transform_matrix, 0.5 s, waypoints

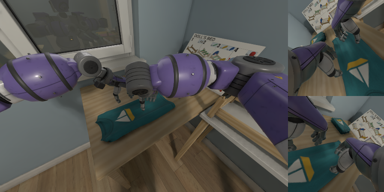R 506 -89 855, -1 2 -100, 83 -56 -1, 50, tips 15 15 125, 21 79 125, 4 79 125, -12 80 121. L 561 7 855, -1 2 -100, -43 90 2, 50, tips 15 -14 124, 21 -79 125, 4 -79 126, -13 -80 121. Base. Head -12 42. Camera 201 -17 1187, 72 -15 -67, -20 -98 0
right matrix: 0.563 0.827 -0.007 0.506 0.827 -0.562 0.017 -0.089 0.010 -0.015 -1.000 0.855; gripper: 0.050; thumb: 0.015 0.015 0.125; index: 0.021 0.079 0.125; middle: 0.004 0.079 0.125; ring: -0.012 0.080 0.121
left matrix: -0.905 -0.426 -0.008 0.561 -0.426 0.904 0.024 0.007 -0.003 0.025 -1.000 0.855; gripper: 0.050; thumb: 0.015 -0.014 0.124; index: 0.021 -0.079 0.125; middle: 0.004 -0.079 0.126; ring: -0.013 -0.080 0.121
base: 0.000 0.000 0.000
head: -0.201 0.740

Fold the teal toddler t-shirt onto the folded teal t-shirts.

right matrix: 0.766 0.642 0.014 0.462 0.643 -0.766 -0.015 -0.065 0.001 0.021 -1.000 0.843; gripper: 0.049; thumb: 0.015 0.014 0.125
left matrix: -1.000 0.003 0.000 0.565 0.003 1.000 -0.017 -0.028 0.000 -0.017 -1.000 0.842; middle: 0.004 -0.079 0.125
